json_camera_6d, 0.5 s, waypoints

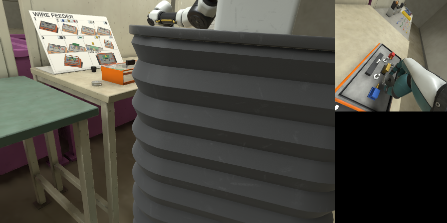R 18 -350 1180, -6 92 38, 60 -27 75, 21, tips 15 22 124, 16 69 126, 7 45 62, -10 42 56, -22 42 51. Base. Camera 1089, 6 -92 -38
{"arm": {"position": [0.018, -0.350, 1.180], "rotation": [-0.799, -0.272, 0.537, 0.599, -0.272, 0.753], "gripper": 0.021, "thumb": [0.015, 0.022, 0.124], "index": [0.016, 0.069, 0.126], "middle": [0.007, 0.045, 0.062], "ring": [-0.010, 0.042, 0.056], "little": [-0.022, 0.042, 0.051]}, "base": [0.000, 0.000, 0.000]}

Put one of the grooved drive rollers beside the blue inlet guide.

{"arm": {"position": [0.018, -0.344, 1.183], "rotation": [-0.799, -0.272, 0.537, 0.599, -0.272, 0.754], "gripper": 0.005, "thumb": [0.018, 0.043, 0.118], "index": [0.018, 0.050, 0.120], "middle": [0.007, 0.045, 0.062], "ring": [-0.010, 0.043, 0.056], "little": [-0.022, 0.042, 0.051]}, "base": [0.000, 0.000, 0.000]}
